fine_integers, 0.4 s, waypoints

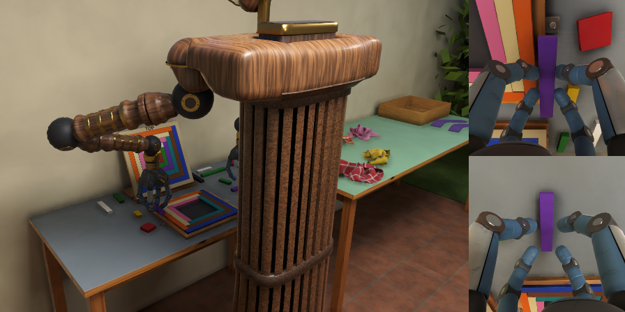R 483 -335 863, 0 0 -100, -68 73 0, 47, tips 0 -34 179, 34 0 179, 0 33 179, -34 1 178. L 508 156 862, 0 0 -100, -70 72 0, 37, tips 0 28 178, 27 -1 178, 1 -28 177, -28 0 178. Base. Camera -905 949 1715, 70 -62 -36, -66 -75 1
48324,-33468,86271,-11486,29236,-7,4746,0,-3363,17880,3421,-26,17921,10,3343,17903,-3365,55,17836,50778,15609,86171,-11812,29092,17,3658,0,2844,17810,2685,-57,17786,77,-2775,17747,-2775,43,17788,0,0,0

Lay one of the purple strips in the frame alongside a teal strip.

48330,-33510,86258,-11484,29228,3,4704,0,-3385,17890,3409,-26,17925,9,3333,17907,-3289,35,17797,45125,2142,85666,-11820,29139,-56,2160,0,2602,17711,2311,208,17612,16,-2572,17636,-2477,-127,17678,-1,1,-1
